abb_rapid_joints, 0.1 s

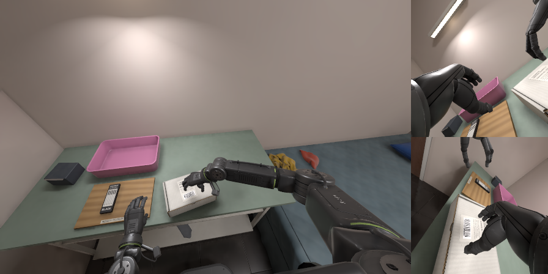R joints 50 34 -81 97 67 -41 -19, 444 -3 134, 3 6 -100, 24 97 7, 67, tips 13 -1 105, 17 79 105, 3 78 105, -11 79 103, -23 78 91. L joints -22 46 -39 126 -72 -53 98, 377 195 178, 70 2 -71, -71 -2 -70, 53, tips 12 -7 105, 18 -73 106, 4 -73 106, -10 -72 102, -24 -75 91. Torso joints 901. Base. Head -9 43. Camera 135 -10 756, 72 -11 -68, -15 -99 0
T_ROB_R: MoveAbsJ [49.5,33.8,-80.6,97.5,66.6,-41.0,-18.7], vmax, fine, tool0;
T_ROB_R: g_MoveTo 66.7;
T_ROB_R: Set_thumb [12.6,-0.8,104.7];
T_ROB_R: Set_index [17.4,78.8,105.5];
T_ROB_R: Set_middle [3.0,78.2,105.2];
T_ROB_R: Set_ring [-10.6,78.7,102.7];
T_ROB_R: Set_little [-23.0,77.9,90.6];
T_ROB_L: MoveAbsJ [-22.4,45.6,-39.0,125.7,-72.4,-53.2,98.5], vmax, fine, tool0;
T_ROB_L: g_MoveTo 53.2;
T_ROB_L: Set_thumb [12.1,-6.9,104.9];
T_ROB_L: Set_index [17.8,-72.9,105.8];
T_ROB_L: Set_middle [3.7,-72.6,105.6];
T_ROB_L: Set_ring [-10.5,-72.3,102.5];
T_ROB_L: Set_little [-23.8,-75.0,91.4];
Set_torso [900.6];
Set_base [0.0,0.0,0.0];
Set_head [-8.6,42.9];

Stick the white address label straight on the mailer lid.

T_ROB_R: MoveAbsJ [47.4,45.7,-76.7,102.7,75.4,-34.5,-25.7], vmax, fine, tool0;
T_ROB_R: g_MoveTo 80.6;
T_ROB_R: Set_thumb [12.6,-10.7,103.1];
T_ROB_R: Set_index [17.4,87.2,105.3];
T_ROB_R: Set_middle [3.0,88.7,105.1];
T_ROB_R: Set_ring [-10.6,88.0,102.7];
T_ROB_R: Set_little [-23.5,87.5,86.1];
T_ROB_L: MoveAbsJ [-22.3,45.5,-39.0,125.7,-72.3,-53.2,98.3], vmax, fine, tool0;
T_ROB_L: g_MoveTo 80.6;
T_ROB_L: Set_thumb [13.1,9.7,103.5];
T_ROB_L: Set_index [17.8,-86.9,104.7];
T_ROB_L: Set_middle [3.7,-88.6,105.1];
T_ROB_L: Set_ring [-10.4,-87.6,102.4];
T_ROB_L: Set_little [-23.8,-86.8,86.3];
Set_base [-0.1,0.1,0.0];
